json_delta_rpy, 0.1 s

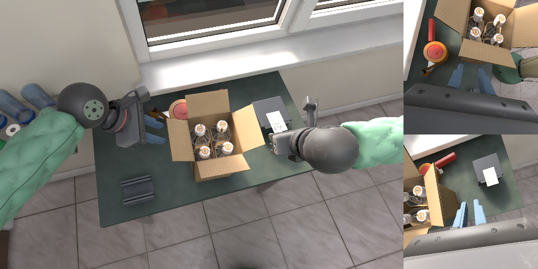R 681 -99 249, 50 -4 -87, -8 -100 0, 16. L 770 207 253, -5 -57 -82, -100 8 0, 34. Base. Camera 506 178 805, 38 -13 -91, -27 -96 3

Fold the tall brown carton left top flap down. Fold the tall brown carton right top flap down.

{"right": {"position": {"x": 0.3, "y": 3.9, "z": 0.4}}, "left": {"position": {"x": -0.6, "y": -4.7, "z": 1.2}}}
